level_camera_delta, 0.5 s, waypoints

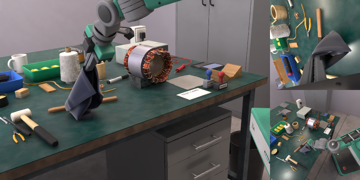R -162 241 945, -41 71 57, 41 70 -58, 3. Camera 1194, -1 33 94, 100 5 0

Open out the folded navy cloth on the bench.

R516530477500500500497
